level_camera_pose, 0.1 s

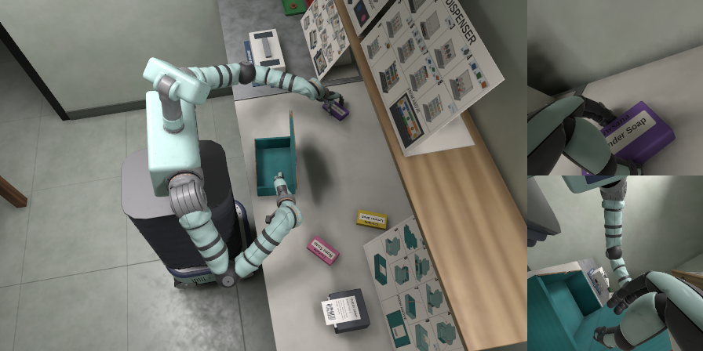R 5 1384 740, 11 81 57, -26 -53 81, 28, tips 13 19 105, 17 59 105, 3 60 105. L 252 1511 1181, 18 97 -18, -73 1 -69, 55, tips 13 -6 105, 18 -73 105, 4 -74 105. Base. Camera 1526, -4 87 49, 100 4 0
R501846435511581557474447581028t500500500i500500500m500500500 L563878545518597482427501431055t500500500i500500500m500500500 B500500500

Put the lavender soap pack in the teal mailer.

Ri500499500 L563877545518597482427500431041t500490500i500507500m500504500
